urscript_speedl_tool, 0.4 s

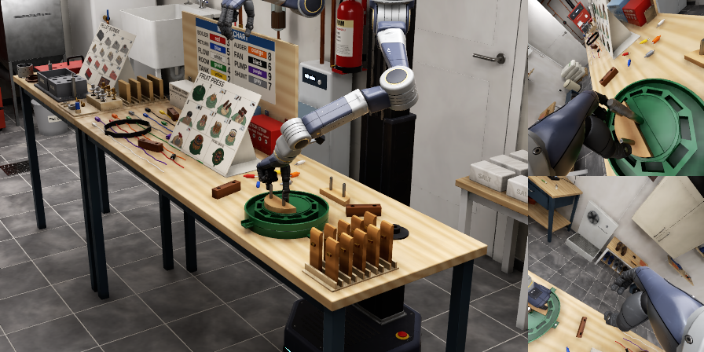R -76 443 2213, 0 100 0, -84 0 -55, 41, tips 15 19 124, 24 75 125, 6 75 125, -10 40 66, -21 39 60. L 29 874 2078, -1 100 0, 55 0 -84, 49, tips 15 -3 125, 15 -90 125, 6 -45 63, -10 -43 56, -22 -42 51. Base. Camera 979, 0 37 93, 100 1 0

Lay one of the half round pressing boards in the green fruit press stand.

speedl(in_tool([0.000, 0.000, 0.000, 0.00, 0.00, 0.00]), a=5) # right
rq_move(144) # right
set_thumb([0.000, 0.000, 0.000]) # right
set_index([0.000, 0.000, 0.000]) # right
set_middle([0.000, 0.000, 0.000]) # right
set_ring([0.000, 0.000, 0.000]) # right
set_little([0.000, 0.000, 0.000]) # right
speedl(in_tool([0.000, 0.000, 0.000, 0.00, 0.00, 0.00]), a=5) # left
rq_move(102) # left
set_thumb([0.000, 0.018, 0.000]) # left
set_index([0.000, -0.018, 0.000]) # left
set_middle([0.000, 0.002, 0.013]) # left
set_ring([0.001, 0.001, 0.006]) # left
set_little([-0.001, 0.003, 0.006]) # left
set_base([0.000, 0.000, 0.000])
